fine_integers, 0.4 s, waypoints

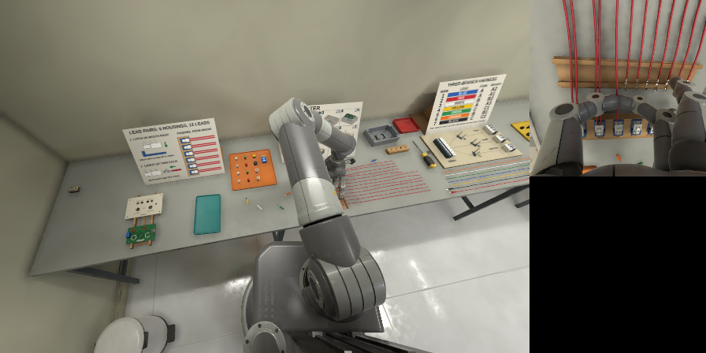R 569 -171 30, -8 -3 -100, -98 -19 8, 0, tips 0 -9 158, 30 94 176, 0 7 161, -30 105 172. Base. Camera 9 157 986, 53 0 -85, 1 -100 0
56868,-17055,2989,23680,-19480,-577,0,0,-947,15841,3034,9435,17637,0,739,16138,-3034,10513,17214,0,0,0

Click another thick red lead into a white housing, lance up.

56592,-15869,2954,23679,-19485,-585,0,0,720,14672,3034,9395,17654,0,-2031,14069,-3034,10813,17014,1,1,0
